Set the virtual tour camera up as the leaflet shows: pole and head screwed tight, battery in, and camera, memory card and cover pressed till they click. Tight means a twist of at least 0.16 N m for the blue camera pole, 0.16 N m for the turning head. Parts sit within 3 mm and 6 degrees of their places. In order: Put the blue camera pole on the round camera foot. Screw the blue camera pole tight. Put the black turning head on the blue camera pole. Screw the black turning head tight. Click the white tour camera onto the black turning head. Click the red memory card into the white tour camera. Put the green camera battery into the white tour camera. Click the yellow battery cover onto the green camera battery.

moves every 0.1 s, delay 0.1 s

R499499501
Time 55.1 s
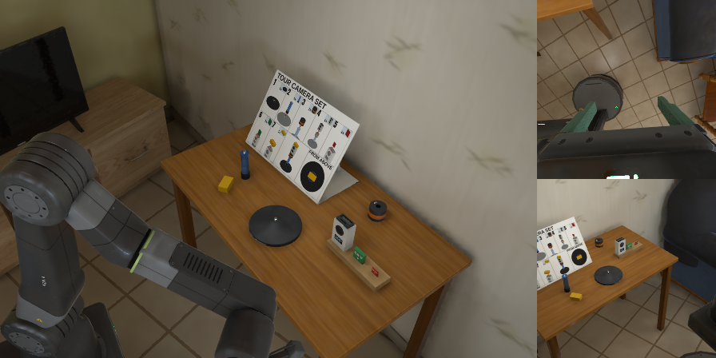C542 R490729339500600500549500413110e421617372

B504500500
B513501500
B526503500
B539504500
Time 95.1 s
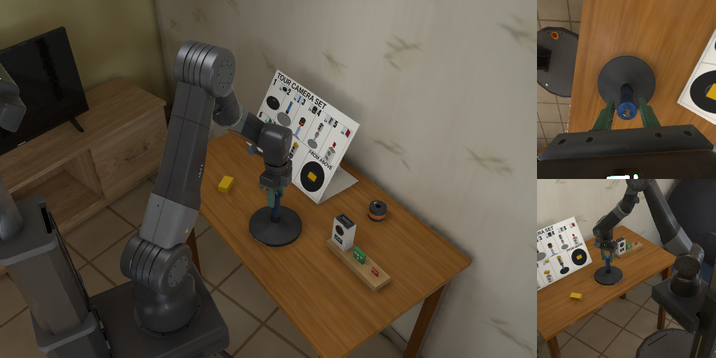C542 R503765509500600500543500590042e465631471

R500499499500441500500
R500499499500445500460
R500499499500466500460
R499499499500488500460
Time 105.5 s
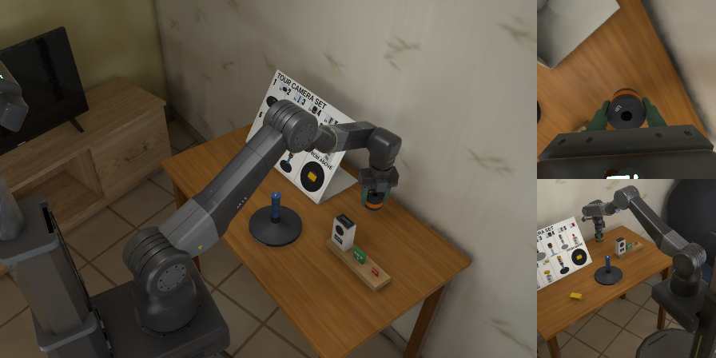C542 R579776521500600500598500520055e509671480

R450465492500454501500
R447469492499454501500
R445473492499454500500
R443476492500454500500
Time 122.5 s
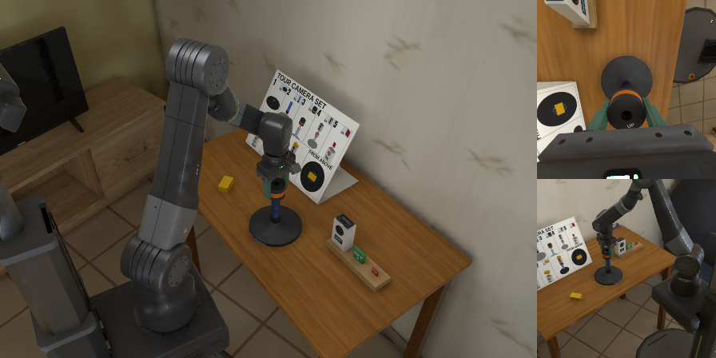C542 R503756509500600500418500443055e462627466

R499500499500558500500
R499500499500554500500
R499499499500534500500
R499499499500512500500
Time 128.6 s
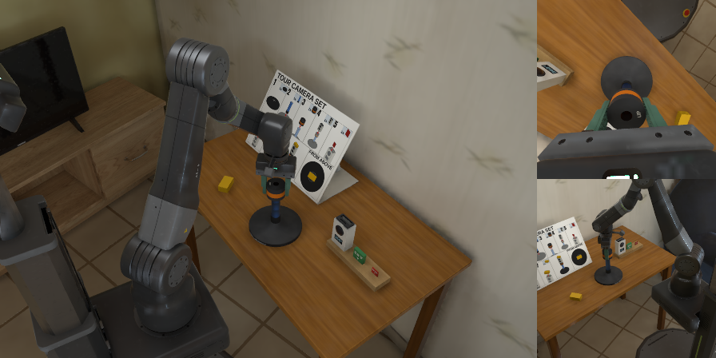C542 R503757509500600500402500521055e462627466

hold
hold
R499499499500500500510
hold
hold
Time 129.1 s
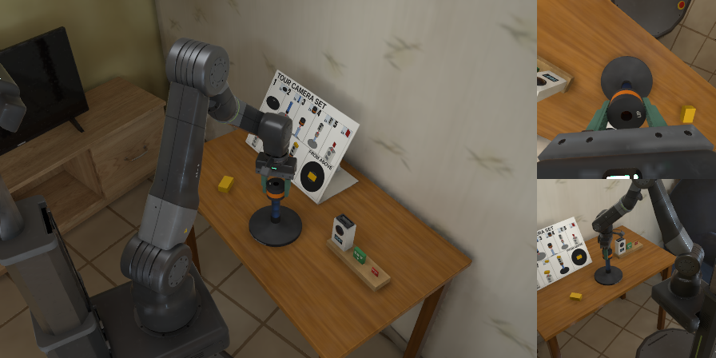C542 R503757509500600500403500526055e462627466

hold
R500499499500495500500
R500500499500474500500
R500500499500453500500
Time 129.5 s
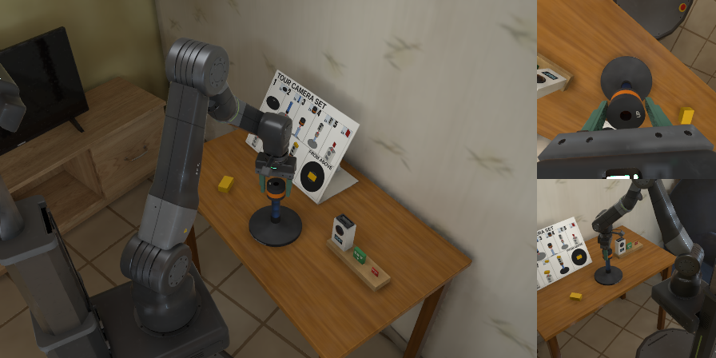C542 R503757509500600500402500517065e462627466

R500499499500444500500
R500499499500442501500
R500499499500441501500
R500499499501441500500
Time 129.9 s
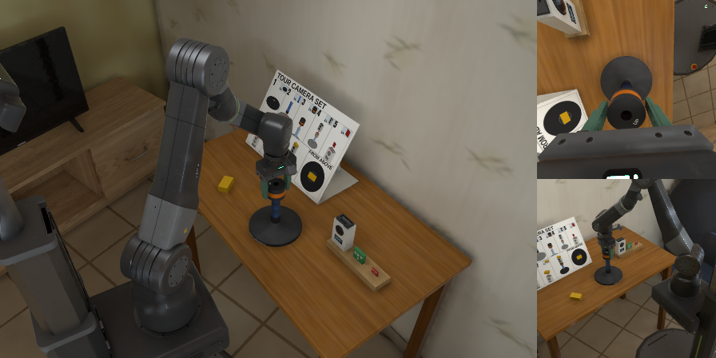C542 R503757509500600499422499438065e462627466

R499499499501441500500
R499500499500441500500
R500500499500441500500
R500499499500441500500
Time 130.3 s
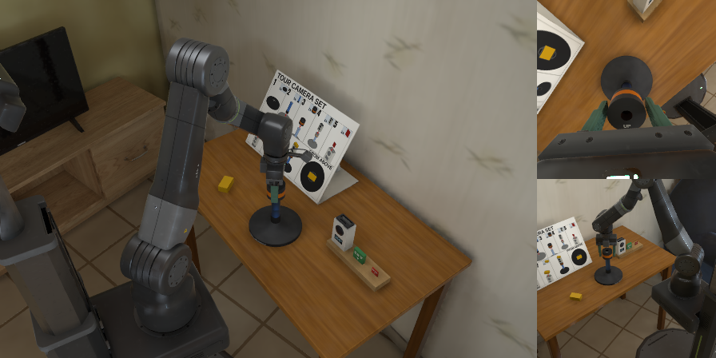C542 R503757509500600500501500400065e462627466

R500499499500442500500
R499499499500442500500
R499499499500441500500
R500499499500441500500
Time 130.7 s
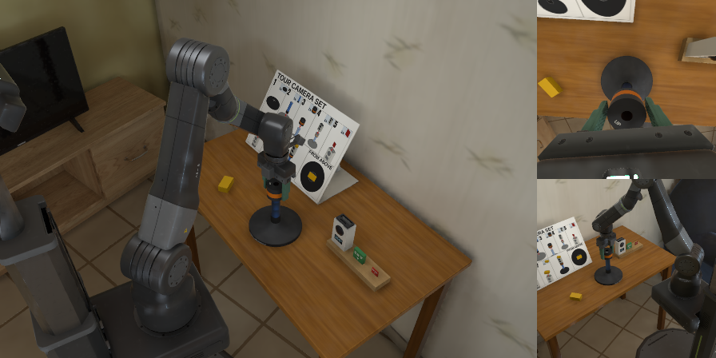C542 R503757509500600500578500438065e463627466

R500499499500441500500
R500500499500441500500
R500500499500441500500
R500499499500442500500
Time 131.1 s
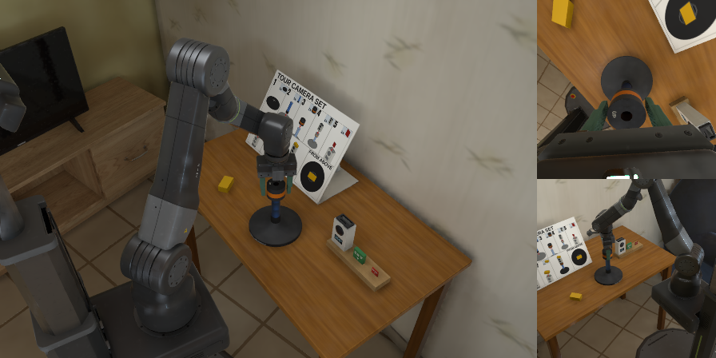C542 R503757509500600500597501523065e463627466

R499499499501442500500
R499499499501441500500
R500499499500441500500
R500499499500441500500
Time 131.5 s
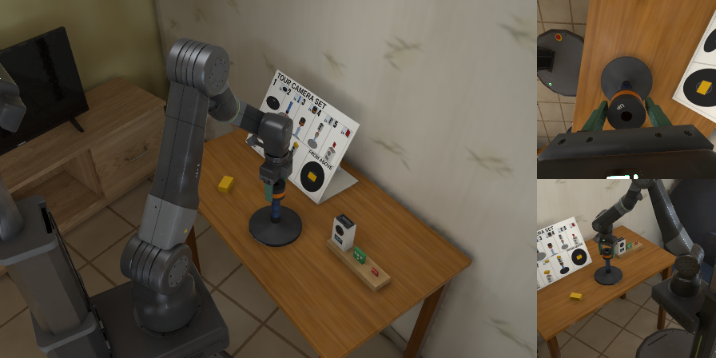C542 R503757509500600500543500590065e463627466

R500500499500441500500
R500500499501446500485
R499499499501467500500
R499499498500488500500
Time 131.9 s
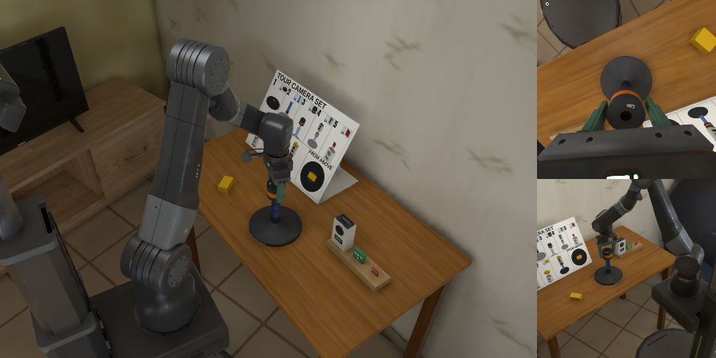C542 R503757510500600500463500593065e463627466

R500499499
hold
hold
R500499500500504499500
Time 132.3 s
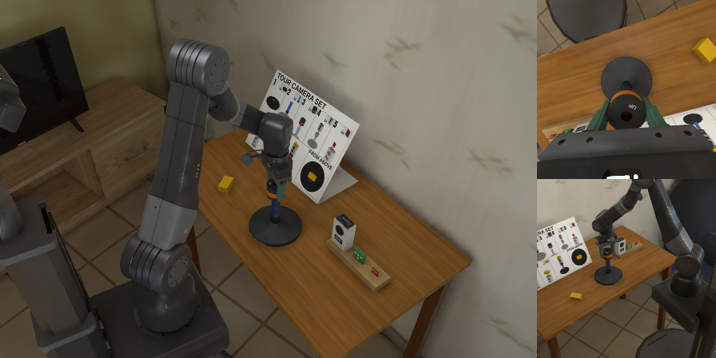C542 R503757509500600500459500591056e463627466

R500499500500523499500
R500499499500544500500
R500499499500553500500
R500499499500554500500
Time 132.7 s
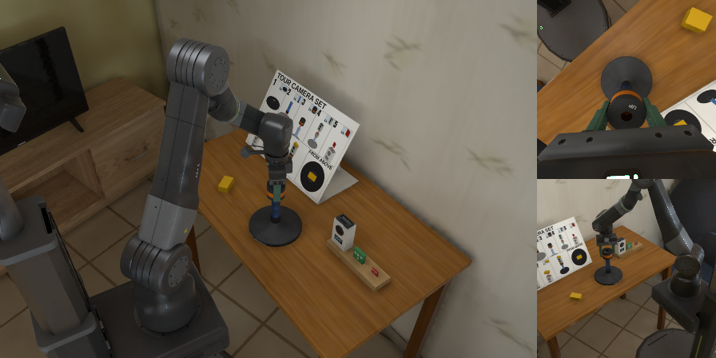C542 R503757509500600500503500600056e463627466

R500499499500554500500
R500499499500554500500
R500499499500554500500
R500499499500554500500
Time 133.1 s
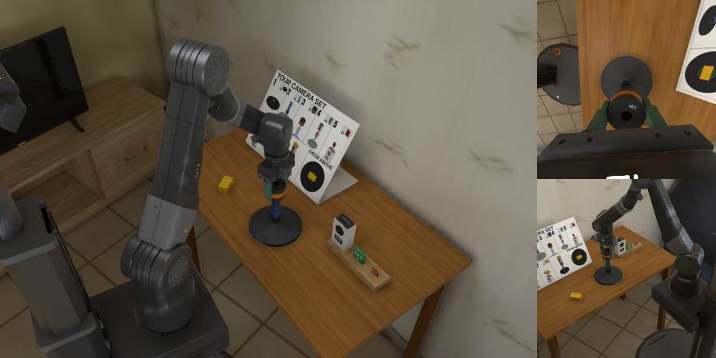C542 R503757509500600500575500566056e463627466

R500499499500554500500
R500499499500554500500
R499499499500555500500
R499499499500555500500
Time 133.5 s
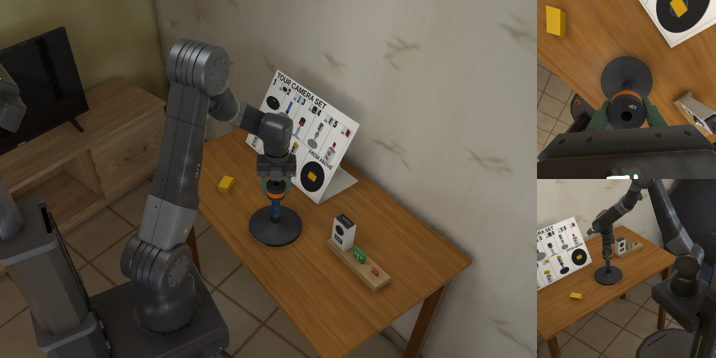C542 R503757510500600500599500489056e463627466

R499499499500554500500
R499499499500554500500
R499499499500554500500
R499499499500554500500
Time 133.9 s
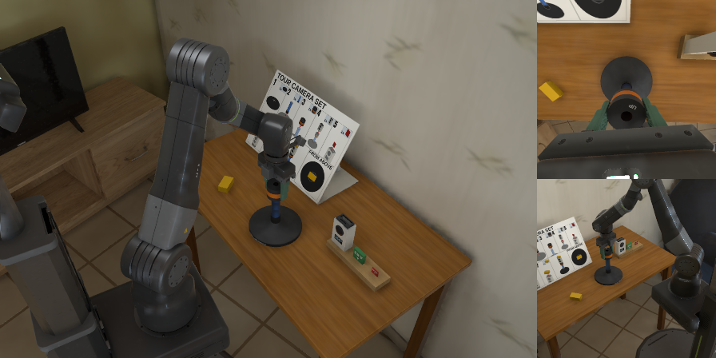C542 R503757509500600500559500419056e463627466

R499499499500554500500
R499499499500554500500
R499499499500554500500
R499499499500554500500
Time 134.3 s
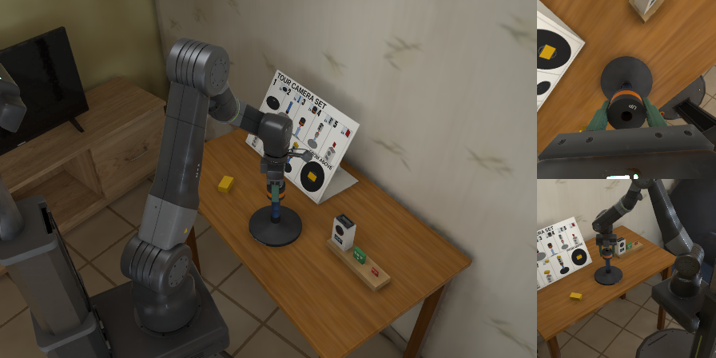C542 R503757509500600500481500402056e463627466

R499499499500554500500
R499499499500552500500
R499499500500544500500
R499499500500535500500
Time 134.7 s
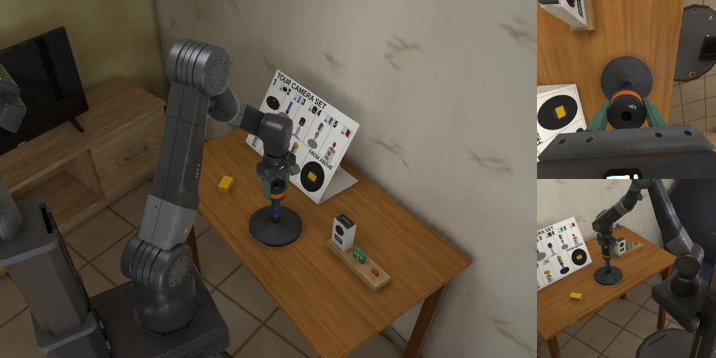C542 R503757509500600500417500444056e463627466

R499499500500526500500
R499499500501519500505
R499499499501511500500
R500499499500505500504
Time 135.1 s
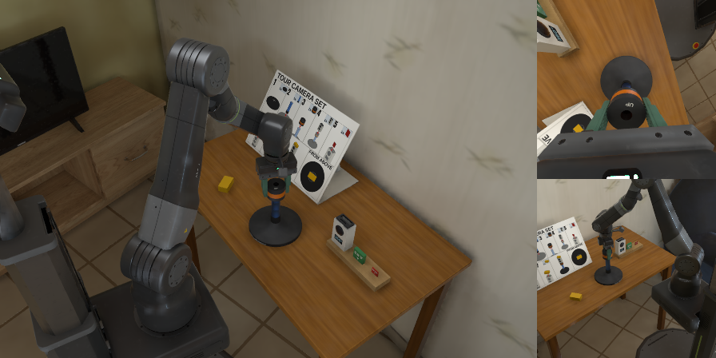C542 R503757510500600500403500474056e463627466

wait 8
R500500498
hold
hold
R500500498500510500500
R500500498500518500500
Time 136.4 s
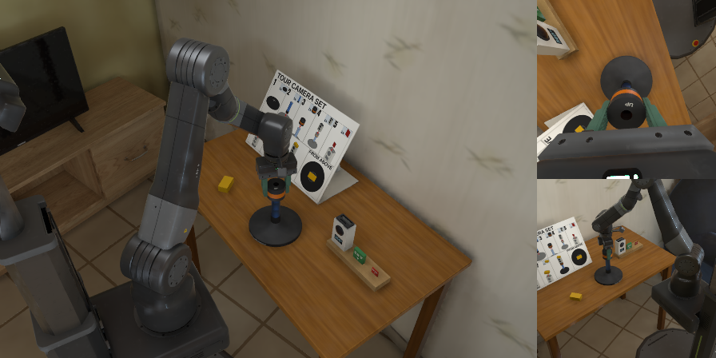C542 R503757510500600500403500475055e463627466

R500499499500518500500
R500499499500514500500
R500500499500509500500
hold
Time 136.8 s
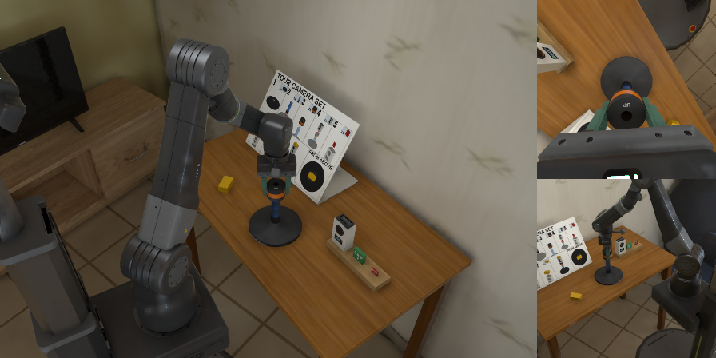C542 R503757509500600500400500497055e463627466

hold
R500499499500500500500
hold
hold
hold
R500499499500500500518
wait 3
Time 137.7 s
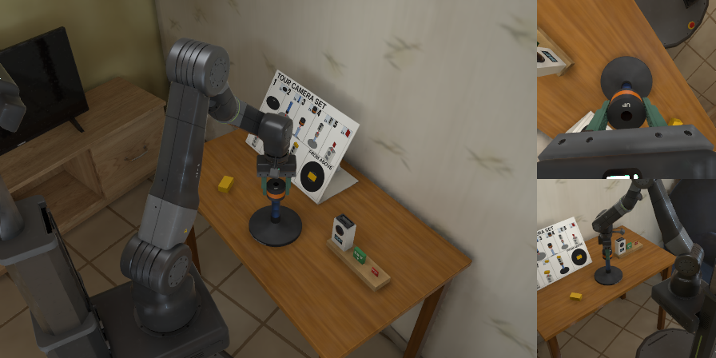C542 R503757509500600500400500499056e463627466

hold
hold
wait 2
R499486499500502500500
R500471499500501500500
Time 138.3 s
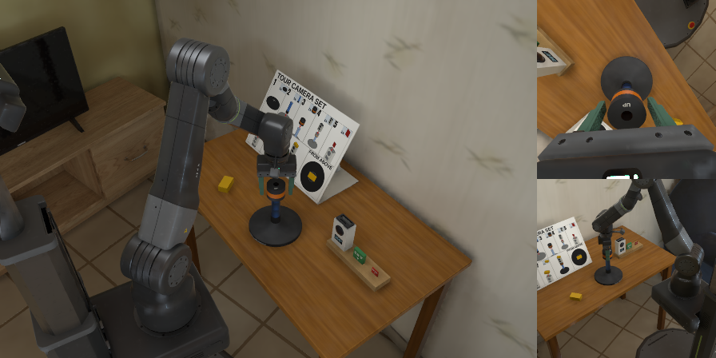C542 R503757509500600500400500499074e463627466

R502460498501490500500
R506458495500479500503
R517464491500470500500
R529475486500463500506
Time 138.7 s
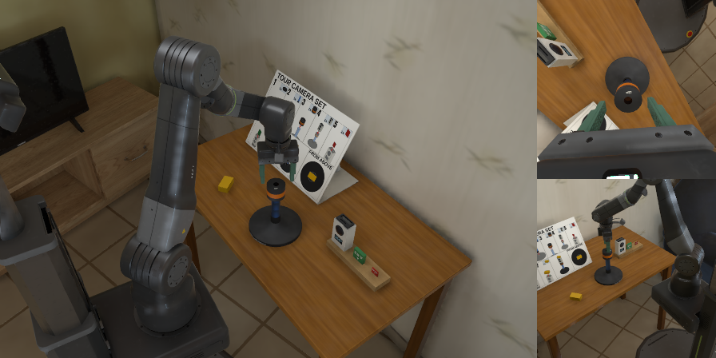C542 R505742509500600500401500484074e458622457

R540488482500456500500
R547498479500451500503
R550507477500449500500
R549514477499449500500
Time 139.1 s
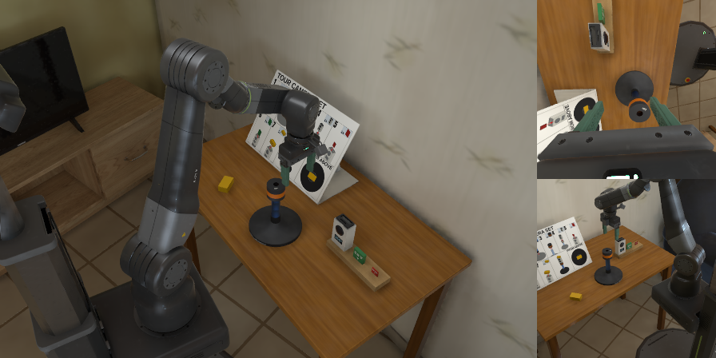C542 R521735502500600500431500428083e465622453

R547520478499449499500
R545525479500449499500
R540531481500449499500
R534535484500451499500
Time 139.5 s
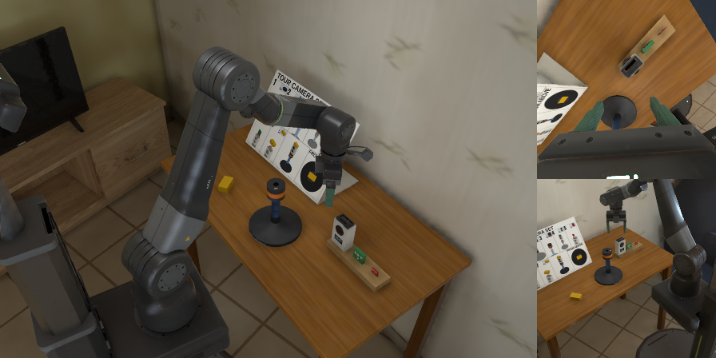C542 R543744492499600500501500400083e479628456

R521534490500462500500
R509528495500475500500
R503516498500488499500
R500505499500496499500
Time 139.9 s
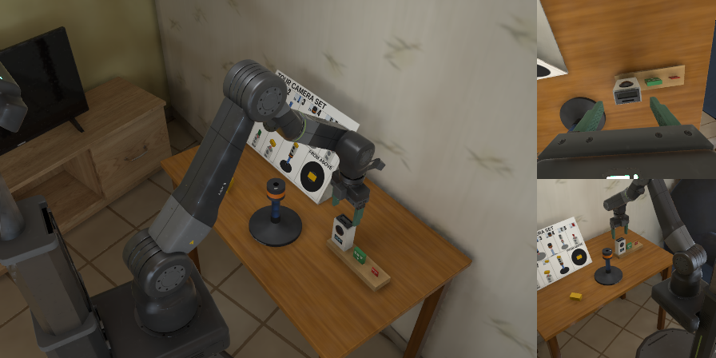C542 R553758488499600500556500417083e491637459

R499500499
hold
hold
hold
hold
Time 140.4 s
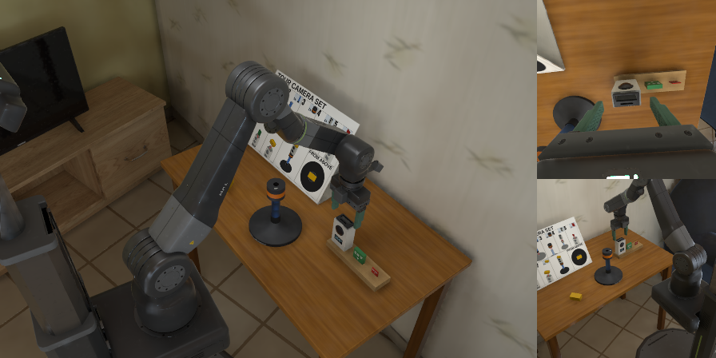C542 R553760488500600500559500419083e492637460

R499500500
hold
hold
R499499500
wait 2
R500513499
R500527499500500500487
R500529499
